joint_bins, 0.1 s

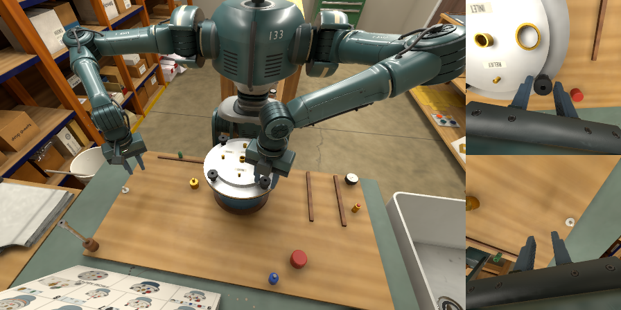R joints 95 74 -111 115 -96 74 3, 381 -343 121, 0 0 -100, 62 -78 -1, 28. L joints 110 25 -117 107 -76 68 58, 414 78 188, 0 0 -100, 30 95 0, 36. Torso joints 486. Base. Camera 774 51 676, -67 -12 -74, -16 99 -1

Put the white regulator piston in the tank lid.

131 127 117 116 129 119 115 65 133 126 123 128 132 123 167 84 128 128 128 128
